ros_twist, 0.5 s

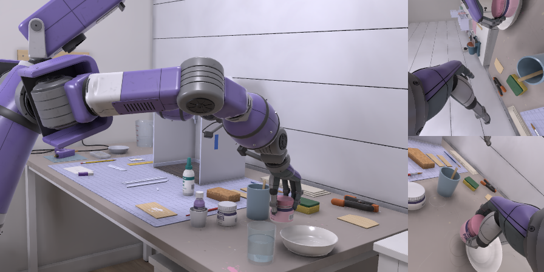R 628 -338 103, 0 0 -100, 97 25 0, 52, tips 15 12 124, 21 78 125, 4 79 126, -12 72 122. L 758 -144 242, 84 17 -51, -19 98 0, 71, tips 15 12 123, 15 -104 124, 7 -44 74, -10 -40 66. Camera -283 -1177 482, 60 79 -16, 80 -60 3

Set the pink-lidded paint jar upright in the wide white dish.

right_twist: {linear: {x: 0.040, y: -0.123, z: -0.010}, angular: {x: 0.00, y: 0.00, z: -0.42}}
right_gripper: {position: 0.037}
right_thumb: {thumb_x: 0.000, thumb_y: 0.000, thumb_z: 0.000}
right_index: {index_x: 0.000, index_y: 0.000, index_z: 0.000}
right_middle: {middle_x: 0.000, middle_y: 0.000, middle_z: 0.000}
right_ring: {ring_x: 0.000, ring_y: 0.000, ring_z: 0.000}
left_twist: {linear: {x: 0.000, y: 0.000, z: 0.000}, angular: {x: 0.00, y: 0.00, z: 0.00}}
left_gripper: {position: 0.071}
left_thumb: {thumb_x: 0.000, thumb_y: 0.000, thumb_z: 0.000}
left_index: {index_x: 0.000, index_y: 0.000, index_z: 0.000}
left_middle: {middle_x: 0.000, middle_y: 0.000, middle_z: 0.000}
left_ring: {ring_x: 0.000, ring_y: 0.000, ring_z: 0.000}
